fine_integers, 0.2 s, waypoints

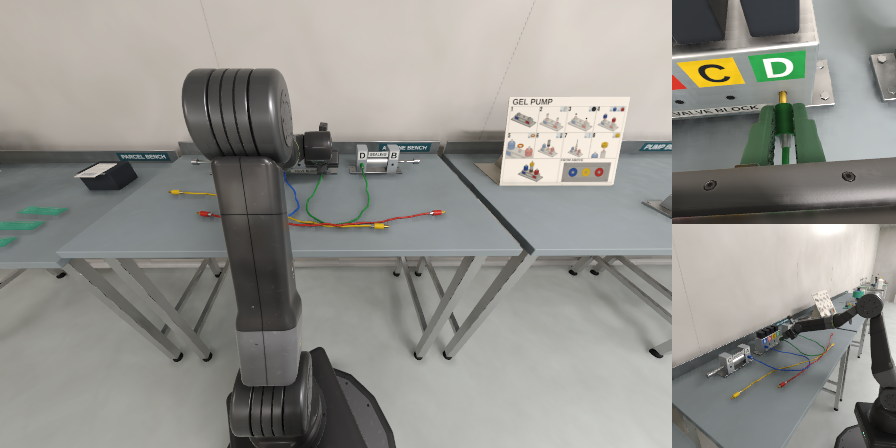R 633 -354 50, 70 -35 -63, -45 -89 0, 14. Base. Camera -93 -40 416, 69 -35 -63, -45 -89 0
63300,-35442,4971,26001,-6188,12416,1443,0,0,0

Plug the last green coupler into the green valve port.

65105,-36415,4942,26098,-6018,12363,40,-20,13,-2
